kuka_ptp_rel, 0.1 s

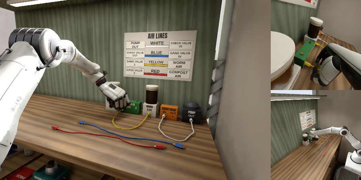R joints -17 38 69 -68 90 98, 778 57 37, 28 0 -96, 0 -100 0, 7, tips 24 46 155, 25 87 157, 9 62 105, -14 57 94, -30 55 84. Torso joints 376. Base. Camera 6 -312 329, 93 32 -19, 34 -94 4

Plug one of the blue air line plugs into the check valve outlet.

PTP_REL {A1 -0.28, A2 -2.13, A3 2.12, A4 -0.07, A5 0.23, A6 0.11}
GRIP(7.7)
